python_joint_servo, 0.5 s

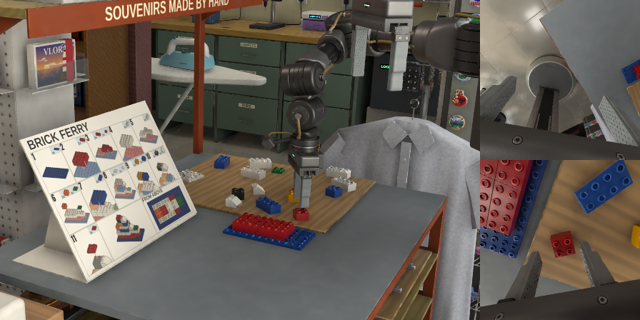R joints 90 75 -112 119 -70 -11 -40, 361 -472 62, 0 0 -100, -14 -99 0, 51. L joints 155 -7 -136 95 -25 60 -159, 457 5 447, 0 0 -100, 0 -100 0, 110. Torso joints 777. Base. Camera 992 965 639, -30 -91 -30, -95 30 3
right.servo_j([1.566, 1.302, -1.956, 2.078, -1.226, -0.192, -0.690])
right.gripper.move(0.051)
left.servo_j([2.711, -0.121, -2.369, 1.655, -0.441, 1.051, -2.774])
left.gripper.move(0.110)
torso.move(0.777)
base.move(0.000, 0.000, 0.000)

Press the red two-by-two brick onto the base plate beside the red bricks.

right.servo_j([1.559, 1.318, -1.958, 2.078, -1.215, -0.195, -0.730])
base.move(0.000, 0.000, 0.001)
